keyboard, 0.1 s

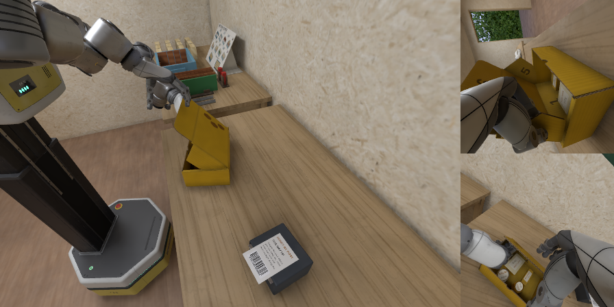R -227 332 637, -1 100 -1, 99 1 17, 104, tips 9 -10 133, 25 113 135, 7 113 135, -12 113 131. L -135 482 738, 86 51 1, -1 0 100, 0, tips 15 -29 133, 21 -44 132, 6 -46 133, -11 -52 132. Base. Camera 614, -4 67 74, 100 6 0

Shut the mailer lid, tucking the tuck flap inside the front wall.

R> a5 f8 w2
